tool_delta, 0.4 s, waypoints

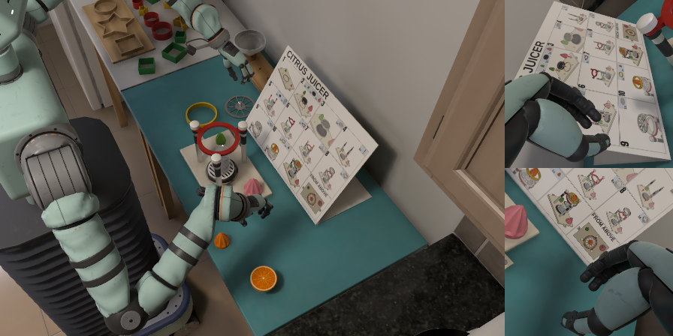R -5 1069 628, 0 100 1, 82 0 57, 37, tips 13 14 105, 18 64 105, 4 64 105. L -43 1000 1049, 12 99 -2, -85 12 52, 16, tips 13 -26 104, 18 -53 105, 4 -56 105. Base. Camera 1999, -1 81 59, 100 1 0

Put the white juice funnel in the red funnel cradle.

R500500500500500500501t500501499i500500500m500500500 L422557519505493451503t500502501i500498501m500500501 B500500500
